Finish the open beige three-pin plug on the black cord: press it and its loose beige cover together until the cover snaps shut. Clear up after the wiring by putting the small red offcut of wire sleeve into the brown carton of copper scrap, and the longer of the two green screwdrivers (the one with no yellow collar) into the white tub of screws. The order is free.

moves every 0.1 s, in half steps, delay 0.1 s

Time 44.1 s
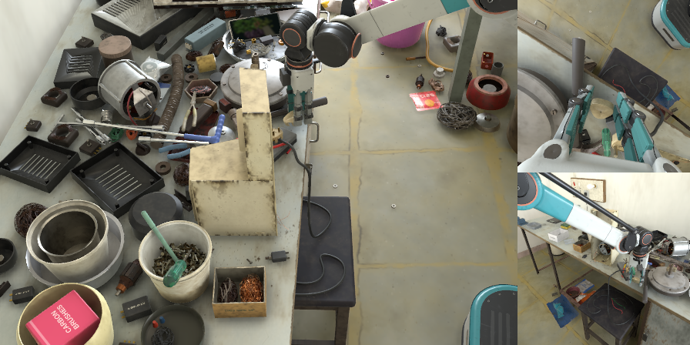C547 R508766548500600500524500403045e598647495

hold
hold
hold
hold
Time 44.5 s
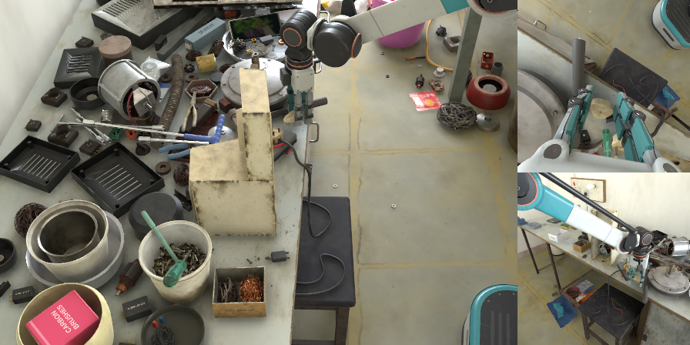C547 R508767548500600500524500403045e598647495

hold
hold
R506496499501500497500
R512496501501500493500
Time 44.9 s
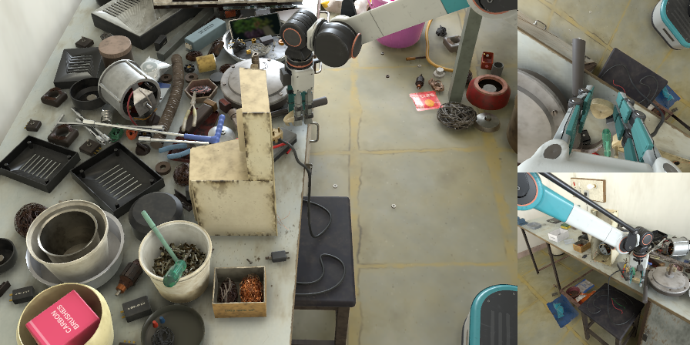C547 R508767548500600500524500403045e598647495

R521494501504500485500
R530492501507500477500
R538490500507500472500
R540490501507500468500
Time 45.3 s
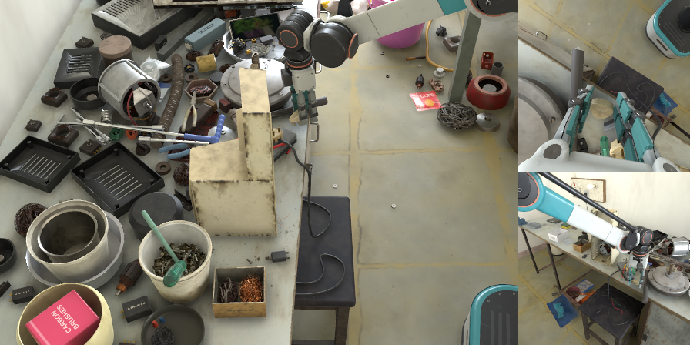C547 R513766549513599504524500403045e596649494

R540494501509500467500
R536500500508500470500
R527512500507500472500
R519522502505500478500
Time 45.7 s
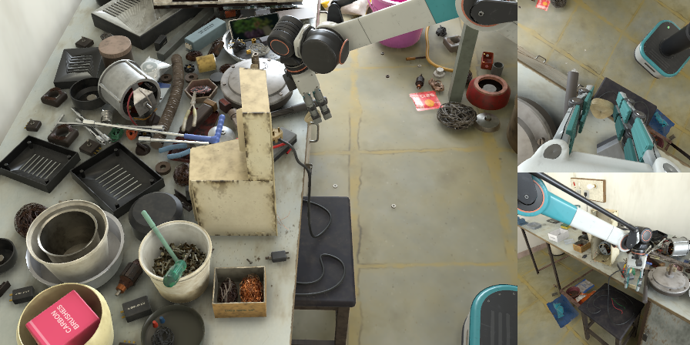C547 R521766549536593509524500403045e592655493

R512526501504500485500
R505520497502500490500
R494508496
R484498494
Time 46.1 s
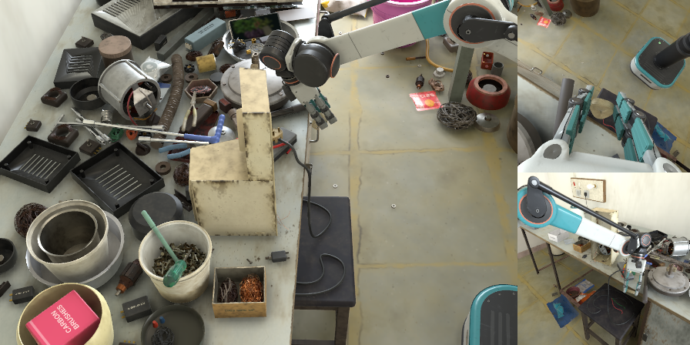C547 R523771549545589511524500403045e589663494

R479492493501500502500
R474490492501500506500
R471492494499500512500
R472492493497500517500
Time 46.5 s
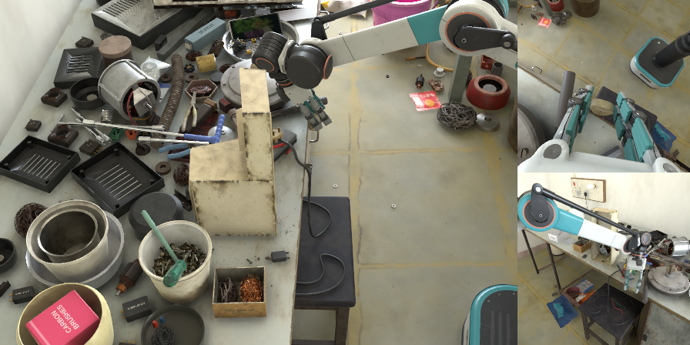C547 R518770548544589511523500403046e588665493

R475496494494500525500
R478502495492500530500
R480506496491500533500
R482510495492500535500
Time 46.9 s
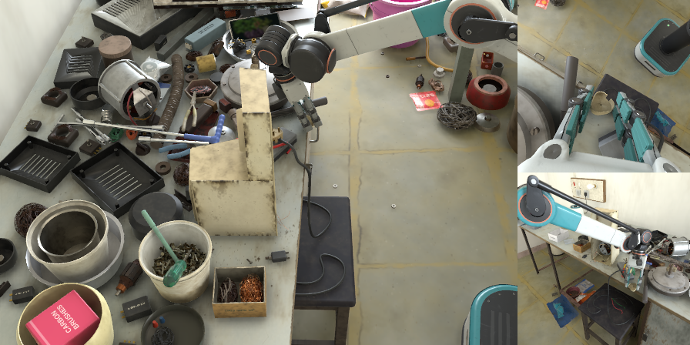C547 R512770547527596506523500403045e591657493

R484510494494500534500
R487510495494500529500
R489510496495500522500
R494508496496500515500
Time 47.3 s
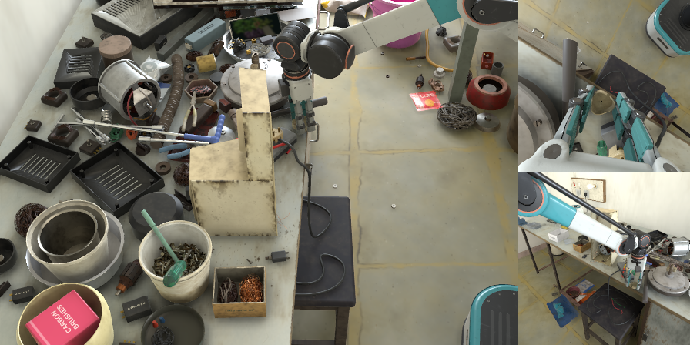C547 R509772546505600501523500403044e595651495

R499502498499500507506
R500502500
hold
hold
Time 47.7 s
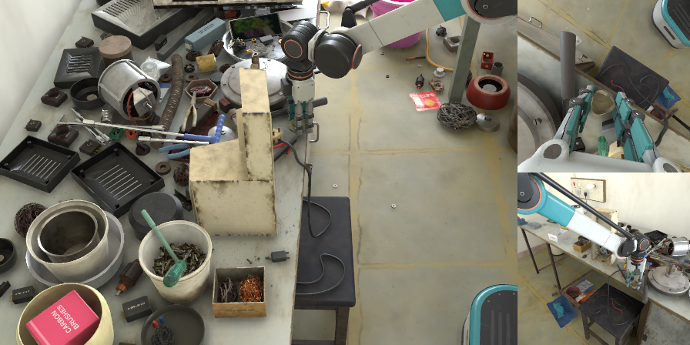C547 R508773546500600500524500403043e596650495

hold
hold
hold
hold
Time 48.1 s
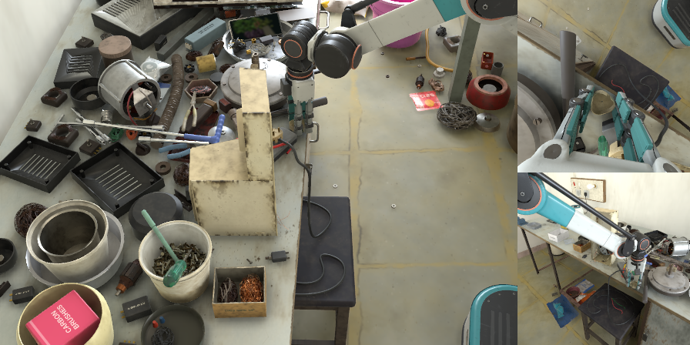C547 R508773546500600500523500403043e596650495

hold
R502502499500500500510
R502502499500500500508
hold
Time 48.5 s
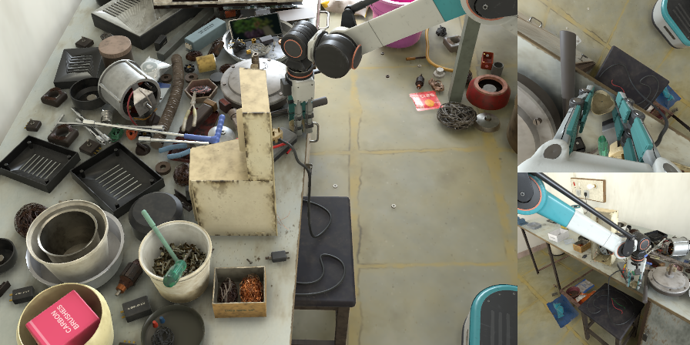C547 R508773546500600499524499403043e596650495

hold
hold
hold
R504490498
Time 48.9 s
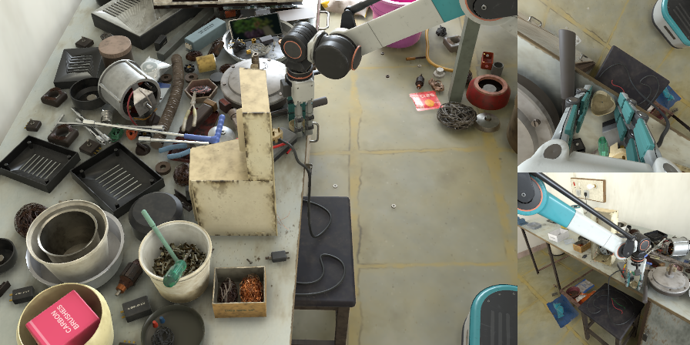C547 R508774546500600500524500403051e596650495

R502478499
R502462499500504500500
R502442499502514499500
R501432497501524497500
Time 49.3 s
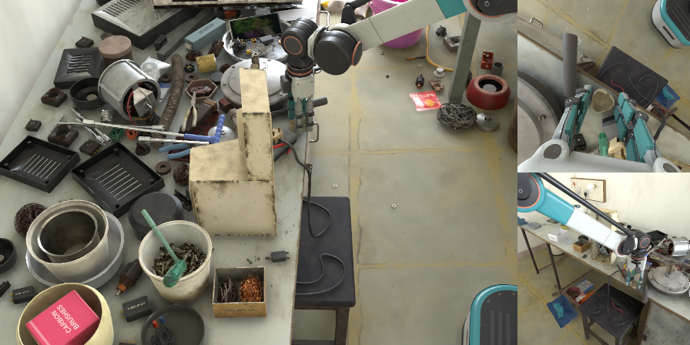C547 R508768546500600500521500402051e598645494

R497440495501530497500
R495454494501534497500
R488466488500536496500
R483474484498536496504
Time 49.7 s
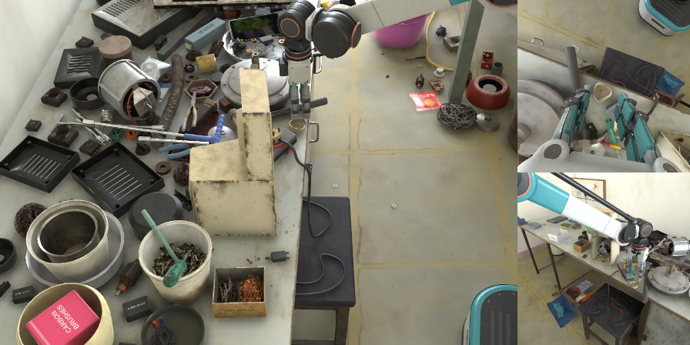C547 R507756545502600500497500400051e599642492

R479482479499536498500
R476488478501536497507
R475490476501534497500
R473492475499534498500
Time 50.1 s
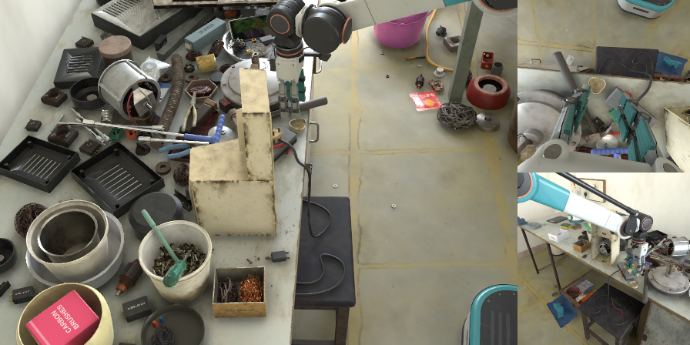C547 R502753541505600499470500405058e596644490

R473492475496536497500
R474492475498536496505
R474492475499536498500
R474492475497534499500
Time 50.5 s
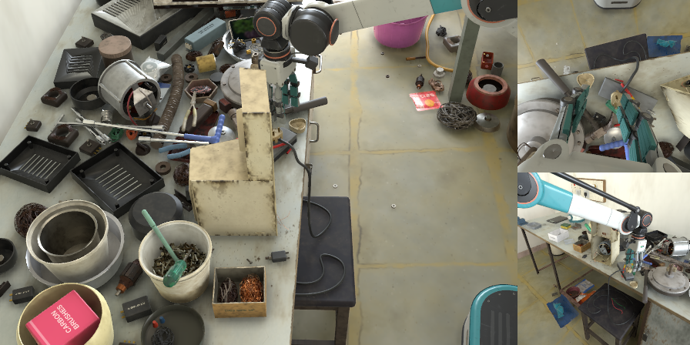C547 R495752535507600496445500417063e593648488

R473494477497532499500
R477496480499528498503
R486494485499520498500
R494494492498512501500
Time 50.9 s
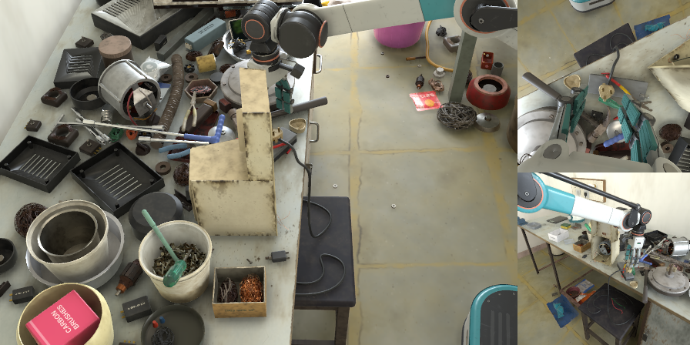C547 R490751531507600493427501432066e591652487

hold
R502498499
R502498499
hold
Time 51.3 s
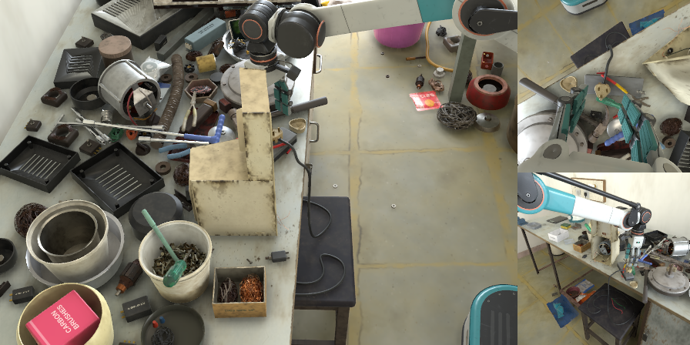C547 R489751530506600492425500434066e591652487

hold
hold
hold
R502506504500498500487
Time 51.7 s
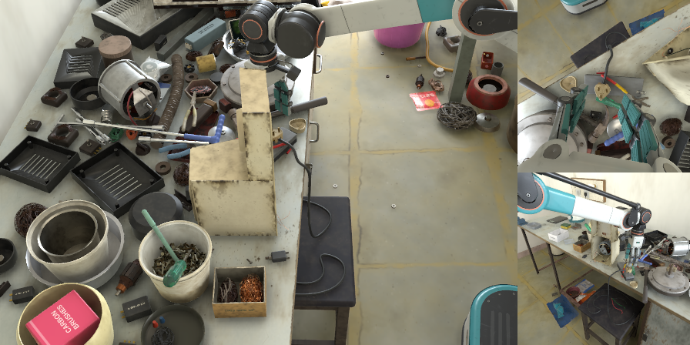C547 R489751530506600492425500434066e591652487

R499516507500498500470
R498524510502498499500
R499528507503496501500
R502528504
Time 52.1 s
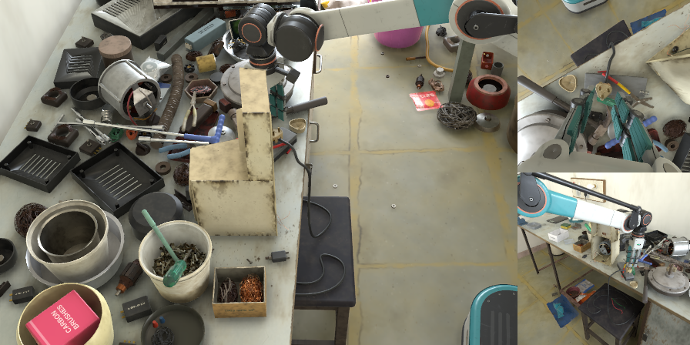C547 R489756532507600493426500433036e589656488

R504522500
R504518498
R501516497
hold
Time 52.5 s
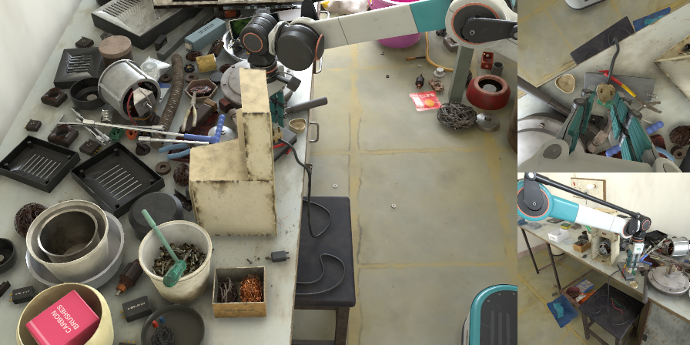C547 R489761532506600494426500432036e588658489

R502500499
R504496498500500500464
hold
hold
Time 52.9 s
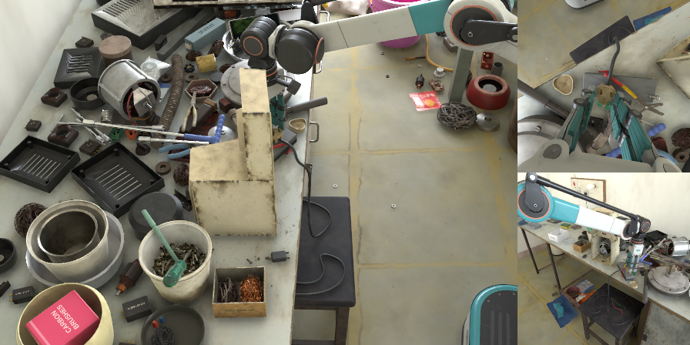C547 R489762532506600494426500432034e588658489

hold
hold
hold
R502484499
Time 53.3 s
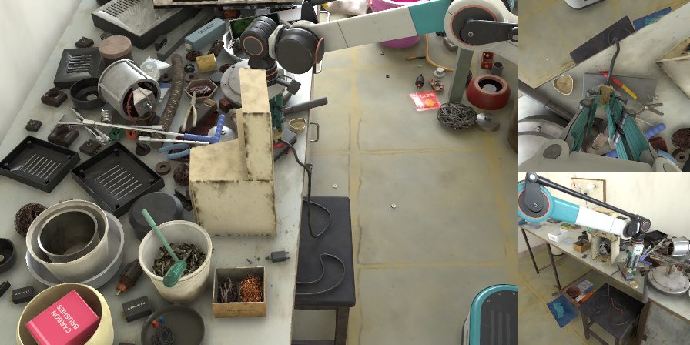C547 R489762532506600494426500432023e588659489

R503472501500498500500
R511468508501490502500
R519472517501480502500
R526482525502472504500
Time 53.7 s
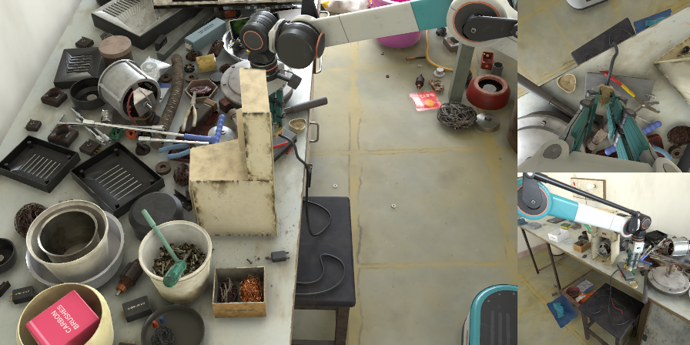C547 R490757533506600494430500428023e590654489

R529492528504468503500
R529496528504468503500
R529496528503468505500
R529496528503466505500
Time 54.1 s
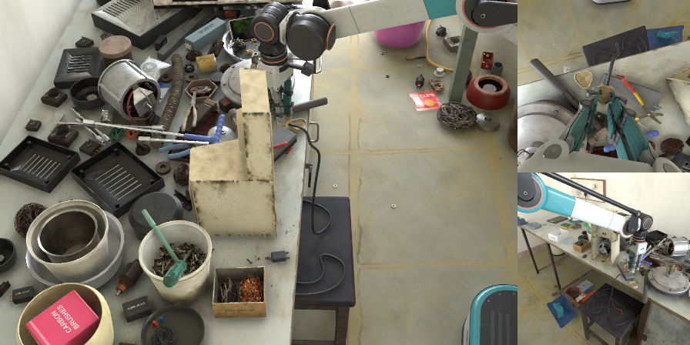C547 R496756539504600498449500414023e594648491

R531496527502468504500
R527500525502470504500
R525502524502472504500
R516510515501482502500
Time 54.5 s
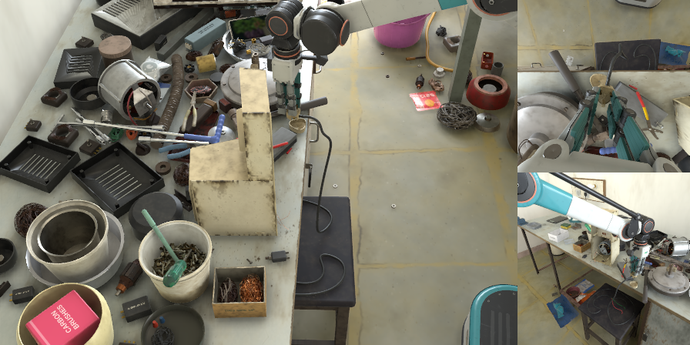C547 R502757545501600499472500404023e598644493

R509514505501492502500
R503510501
R502500499
hold
